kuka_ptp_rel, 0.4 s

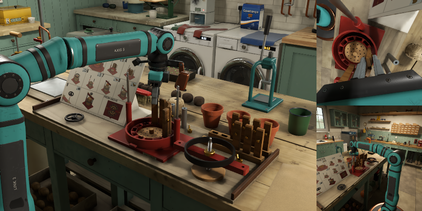R joints -12 -1 94 3 90 50, 621 127 151, -6 4 -100, 62 78 0, 22. Camera 15 -969 660, 45 80 -39, 87 -49 0

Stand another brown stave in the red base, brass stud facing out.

PTP_REL {A1 1.39, A2 1.27, A3 -4.66, A4 -0.75, A5 3.54, A6 -8.91}
